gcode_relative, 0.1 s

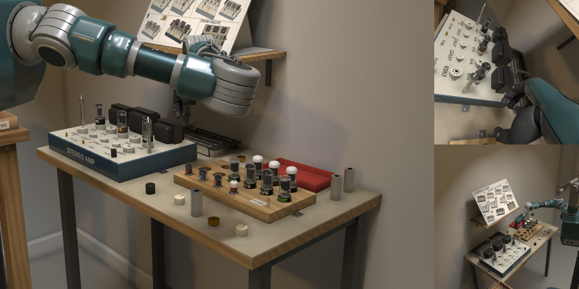R 483 -215 970, 0 0 -100, 76 65 0, 41, tips 15 19 125, 23 75 126, 7 75 125, -10 40 66, -22 39 59. Base. Camera -825 -877 1361, 87 38 -31, 40 -92 1

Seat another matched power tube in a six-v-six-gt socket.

G91 G1 X-7.4 Y-22.4 Z-1.9 A0.0 B0.2 C-0.7 S40.7
